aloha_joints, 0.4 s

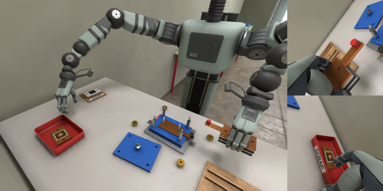R joints 117 43 13 66 -4 -28 -62, 615 -411 858, 2 1 -100, 91 42 3, 66, tips 13 0 105, 20 78 105, 5 79 105, -8 34 55. L joints 141 37 23 134 32 25 -19, 444 210 887, 0 1 -100, -100 9 1, 50, tips 12 -8 104, 17 -71 105, 4 -70 105, -10 -70 102. Torso joints 682. Base. Camera 853 128 1239, -71 -45 -54, -55 84 2
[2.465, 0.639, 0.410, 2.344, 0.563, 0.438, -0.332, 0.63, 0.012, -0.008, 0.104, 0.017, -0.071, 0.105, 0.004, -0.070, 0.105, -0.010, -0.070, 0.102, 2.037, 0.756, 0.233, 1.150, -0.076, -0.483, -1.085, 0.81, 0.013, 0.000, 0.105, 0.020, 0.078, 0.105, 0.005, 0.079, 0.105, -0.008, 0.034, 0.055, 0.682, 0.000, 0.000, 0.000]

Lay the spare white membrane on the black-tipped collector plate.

[2.469, 0.637, 0.411, 2.343, 0.565, 0.434, -0.329, 0.44, 0.012, -0.031, 0.101, 0.017, -0.057, 0.104, 0.003, -0.062, 0.103, -0.011, -0.067, 0.102, 2.110, 0.916, 0.034, 1.132, -0.325, -0.868, -1.474, 0.81, 0.013, 0.001, 0.105, 0.020, 0.079, 0.105, 0.005, 0.079, 0.105, -0.008, 0.034, 0.055, 0.682, 0.000, 0.000, 0.000]
